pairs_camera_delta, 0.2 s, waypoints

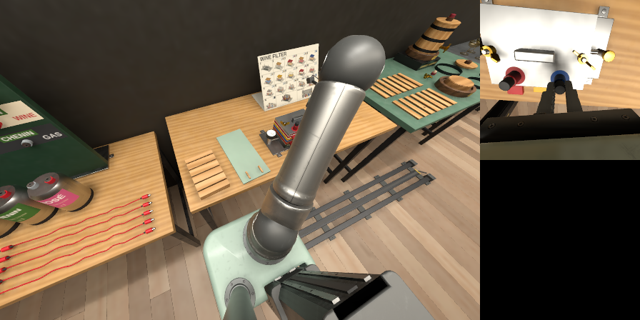R 347 -204 770, 0 56 83, 83 -46 31, 16. Base. Camera 678, 0 -56 -83

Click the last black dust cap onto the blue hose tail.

position x=+0 y=+9 z=+14 rotation rx=-0.4 ry=-0.1 rz=+0.1 grip=-16
